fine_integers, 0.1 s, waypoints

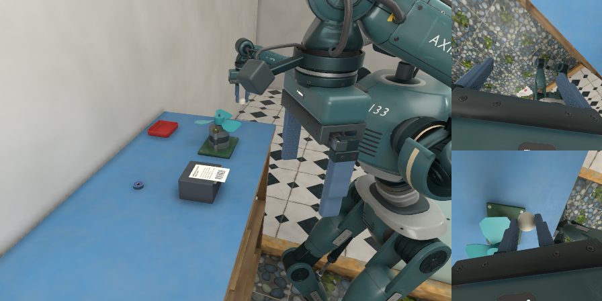R 298 -541 170, 1 1 -100, -100 5 -1, 28. L 441 370 415, 0 0 -100, 0 -100 0, 110. Base. Camera 605 673 635, -17 -85 -49, -98 19 1
29769,-54107,17040,-21526,22737,4,2847,44140,36972,41532,31409,-16,73,11000,0,0,0

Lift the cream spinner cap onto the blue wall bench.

26067,-57468,14040,-21724,22685,97,2490,44216,36999,41585,31411,-4,1,11000,1,43,-3
